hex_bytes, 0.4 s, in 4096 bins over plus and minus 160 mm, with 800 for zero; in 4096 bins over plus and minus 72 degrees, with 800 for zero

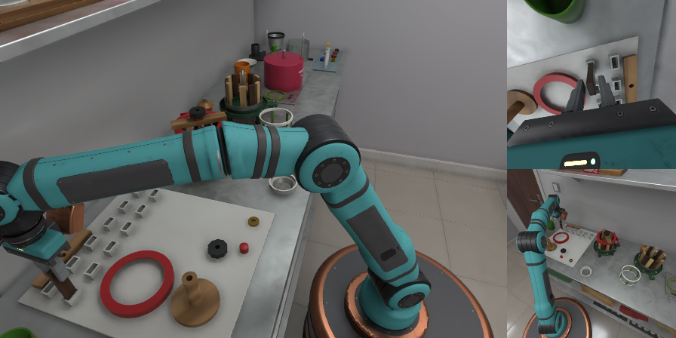R -423 566 377, 0 100 0, -95 0 31, 25. Base. Camera 1499, -1 62 78, 100 2 0

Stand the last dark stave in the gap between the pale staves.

8027FF7FC800800800FF4800800800
